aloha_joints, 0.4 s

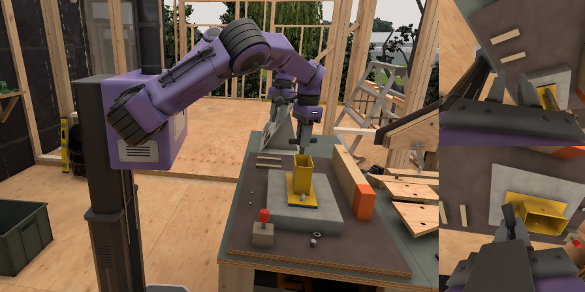R joints 127 3 53 77 -19 -86 64, 523 9 200, 0 0 -100, 24 -97 0, 17. L joints 146 43 33 104 -17 -88 -71, 470 234 213, -12 -15 -98, 79 -61 0, 27. Torso joints 774. Base. Camera 291 -894 504, -4 94 -34, 100 4 1
[2.555, 0.748, 0.572, 1.809, -0.301, -1.528, -1.234, 0.29, 2.219, 0.059, 0.927, 1.346, -0.327, -1.504, 1.124, 0.18, 0.774, 0.000, 0.000, 0.000]

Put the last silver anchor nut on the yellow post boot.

[2.527, 0.729, 0.597, 1.789, -0.294, -1.541, -1.276, 0.29, 2.262, 0.070, 0.979, 1.295, -0.258, -1.635, 1.037, 0.00, 0.774, 0.000, 0.000, 0.000]
